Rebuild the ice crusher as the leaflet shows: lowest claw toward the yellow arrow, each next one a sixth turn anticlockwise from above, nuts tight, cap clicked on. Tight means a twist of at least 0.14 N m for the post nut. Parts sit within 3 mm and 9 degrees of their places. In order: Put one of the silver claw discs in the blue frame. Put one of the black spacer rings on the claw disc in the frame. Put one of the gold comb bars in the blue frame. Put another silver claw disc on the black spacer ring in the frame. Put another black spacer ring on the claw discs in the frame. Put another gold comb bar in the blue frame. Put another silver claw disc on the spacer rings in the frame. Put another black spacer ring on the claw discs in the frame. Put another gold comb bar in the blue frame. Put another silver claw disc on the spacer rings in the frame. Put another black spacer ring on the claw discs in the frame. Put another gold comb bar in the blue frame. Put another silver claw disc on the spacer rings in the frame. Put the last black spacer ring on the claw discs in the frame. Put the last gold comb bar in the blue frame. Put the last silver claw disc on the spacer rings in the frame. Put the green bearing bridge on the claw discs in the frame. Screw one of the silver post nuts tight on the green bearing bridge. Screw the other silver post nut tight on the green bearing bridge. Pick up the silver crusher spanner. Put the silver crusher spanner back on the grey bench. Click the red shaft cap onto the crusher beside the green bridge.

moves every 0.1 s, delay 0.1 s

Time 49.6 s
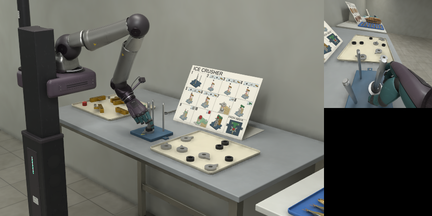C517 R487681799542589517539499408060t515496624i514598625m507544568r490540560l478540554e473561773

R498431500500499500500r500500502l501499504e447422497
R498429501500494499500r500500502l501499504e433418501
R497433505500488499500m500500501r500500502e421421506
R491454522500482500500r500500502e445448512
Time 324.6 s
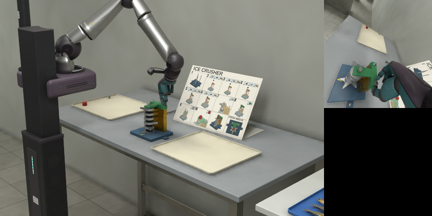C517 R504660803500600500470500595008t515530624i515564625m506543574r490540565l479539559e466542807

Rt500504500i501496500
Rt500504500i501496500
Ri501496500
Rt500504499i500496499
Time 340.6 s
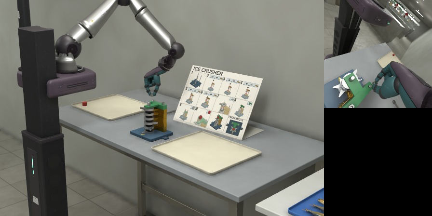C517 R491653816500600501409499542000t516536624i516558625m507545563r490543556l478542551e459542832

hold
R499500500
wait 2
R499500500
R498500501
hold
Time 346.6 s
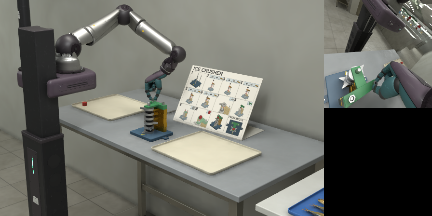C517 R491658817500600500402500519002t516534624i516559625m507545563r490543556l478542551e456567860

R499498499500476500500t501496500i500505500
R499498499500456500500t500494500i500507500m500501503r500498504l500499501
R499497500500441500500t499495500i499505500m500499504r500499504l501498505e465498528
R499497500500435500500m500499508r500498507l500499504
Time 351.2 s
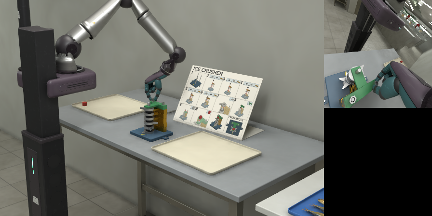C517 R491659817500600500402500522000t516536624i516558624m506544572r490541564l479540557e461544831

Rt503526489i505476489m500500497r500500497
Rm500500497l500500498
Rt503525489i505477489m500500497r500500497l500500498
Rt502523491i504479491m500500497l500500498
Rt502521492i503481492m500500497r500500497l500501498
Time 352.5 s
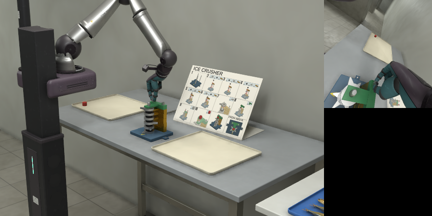C517 R491659816500600499479500598001t514535624i517557625m506545563r490542556l478542551e459537821

R499499499501566499500t504518493
R499499500500566499500
R499499500500565500500
R499499500500564500500t504520493i502483493
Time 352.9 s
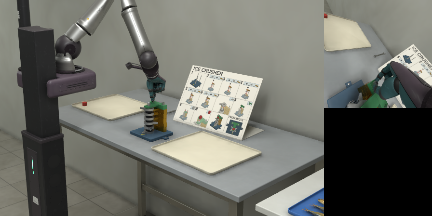C517 R492659816500600500548500588001t515535624i517557625m506545563r489543556l478542551e451529820

R498499500500561500500t504521492
R498499500499558500500i503483493
R498499500499555500500
R498499500499555500500e466506558
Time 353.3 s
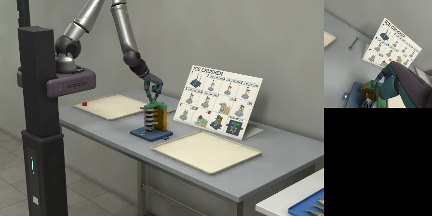C517 R491659816500600500595500531001t515535624i516557625m507545563r489543556l478542551e442526829

R498500499499557500500t505519493i503484493
R498500499499559500500
R498500500499562500500
R499499501499564499500
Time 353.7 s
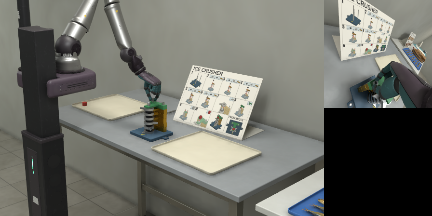C517 R491659815499600500588501453001t517535624i518557625m507545563r489543556l478542551e428533854

R499499503499565499500t502521492i502482493e455568577
R500499503499565499500t501522491i502481492
R500499502500566500500
R501499500500566500500t504518493i501481492
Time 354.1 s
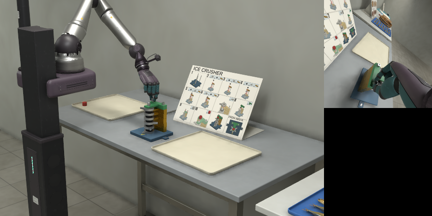C517 R491659816500600500537500407000t515537623i519559625m506545563r489543556l478542551e417556876

R500499500500566501500t505517494i500482492
R500499499500566501500t506516494
R500500499500566501500t505515494i500483493
R500499499500566501500t502514495i503484494
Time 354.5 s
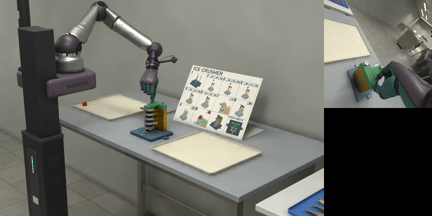C517 R491659817501600500458500409000t518536624i516559625m507545563r489543556l478542551e431568877

R500499498501566501500t501515494i503483493
R500499498501566501500t500517494i503482493
R500499498501566500500e545505470
R499499499501566500500t501519493i504481492
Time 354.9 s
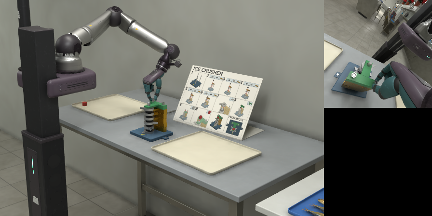C517 R491659817500600499402500478001t517536624i516558625m507545562r489543556l478542551e449571867

R499499499501556500500
R499499499501535500500
hold
hold
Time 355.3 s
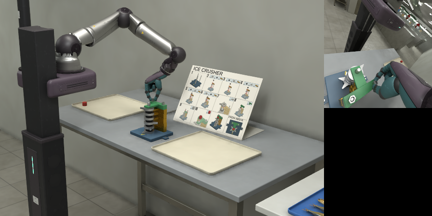C517 R491659817500600500404500528000t515536624i521558625m507545562r489543556l478542551e456571861

Rt504518493i498483492
hold
R499499499500499500500t503510497i500490497
R499499499500497500500t500501500i504498500
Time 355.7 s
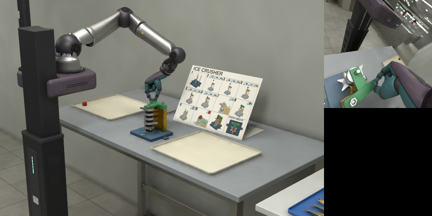C517 R491659817500600500404500529001t516535624i516557624m507545562r489543556l478542551e456570861

R499499499500496500500t499499500i504501500
R499499499500496500500t499497500i502503500
R499498499500488500500t499494500i501506500m500499502r500499502l500499501
R499497499500469500500t500493499i498508500m500499507r500498504l500498504e485504515
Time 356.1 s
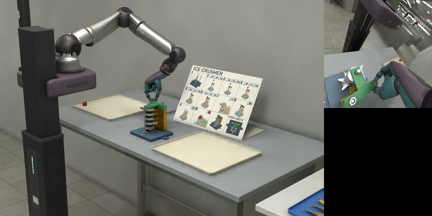C517 R491659817500600500403500524005t515532624i520560625m507545563r489543556l478542551e455570861

R499497500500450500500t500496500i497505500m500498507r501497505l501497504
R499497500500439500500m500499507r500499506l501499505
R499497500500436500500i497500500m500500505r500500504
R499498499500436500500r500500504l500500503e452493528
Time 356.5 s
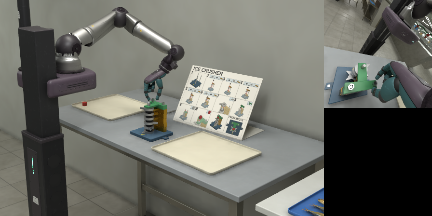C517 R491658817500600501406500466012t515527624i517566625m507543571r490540562l478539556e445570870

R499499499499435500500i498500500m500500502r500500502
R499499499499435500500r500500502l500500502
R499499499499435500500m500500501
R499499498499435500500r500500501l501500501
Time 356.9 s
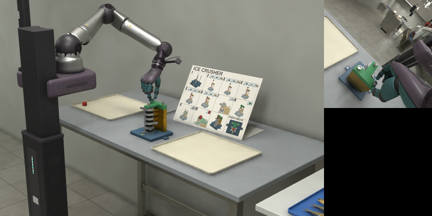C517 R491658817500600501458500409012t515527624i515567625m507543573r490541565l478539559e427565877

R500499498500435499500
R500499498500435499500
R499499498500435499500
R499500498500435500500
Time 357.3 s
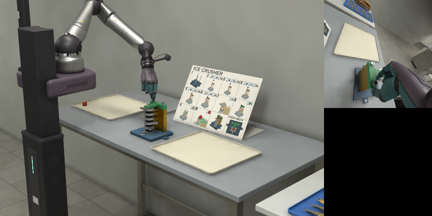C517 R491658816499600500535501406012t515527624i515567625m507543574r490541566l479539559e417551873

R499500498500437500500
R500500498500440499500
R500499499501442499500
R500498500501444499500e545466416
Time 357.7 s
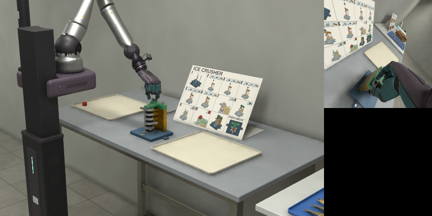C517 R491658816498600499590501457012t515527624i515567625m507543574r490541566l479539559e429530849

R501497501502444499500
R500498501502445499500e534487429
R500499500502446499500
R499499499502446500500
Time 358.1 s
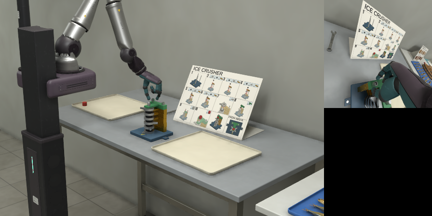C517 R491658816500600498597500524012t515527624i515567625m507543574r490541566l479539559e442524823

R499499499501445500500e522505462
R499499499501444501500
R498500498500441501500
R498501498500438501500
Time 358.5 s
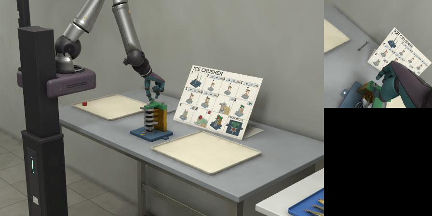C517 R492658817501600499560500580012t515527624i515567625m507543574r490541566l479539559e449526813

R497501497500436501500
R498501497500442502500
R498503497500458502500
R499504498500476501500
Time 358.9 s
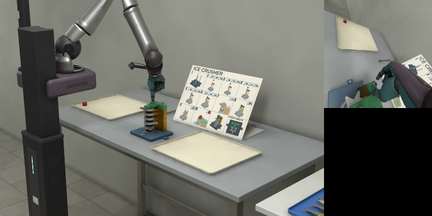C517 R491658817501600500491500600012t515527624i515567625m507543574r490541566l479539559e457533814

hold
R499501499500497500500
hold
hold
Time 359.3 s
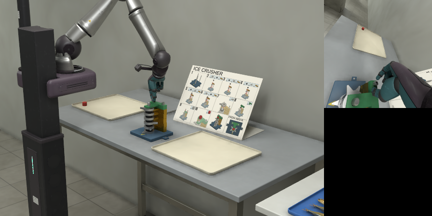C517 R491659816500600500477500597012t515527624i515567625m507543574r490541566l479539559e459535814

hold
Rt500505500i500496500
hold
Ri500496500
Rt500504500i500496500
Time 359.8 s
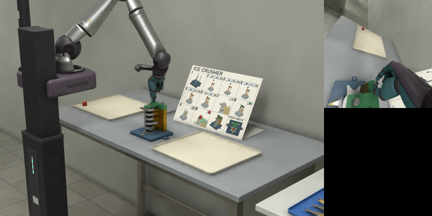C517 R491659816500600500477500597006t515532624i515563625m507543574r490541566l479539559e459535814

Rt500504500i501496500
Rt500501500i500499500
Rt501510497i502490497m500500499r500500499l500500499
Rt502519493i503482493m500500497r500500497l500500497
Rt502524490i504477490
R499499500m500500497r500500497
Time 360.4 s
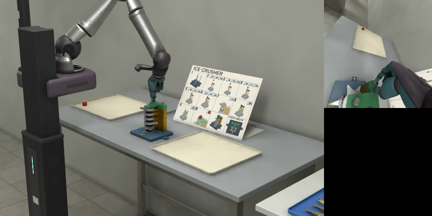C517 R491659816500600500477500597000t515535624i516558625m507543572r490541564l479539557e459535814

Rt503524490i504478490m500500497r500500497l501501498
Rm500500497l501501498
Rt503522491i504479491m500500497r500500497l501501498
Rt503521492i504481492m500500497l500500498
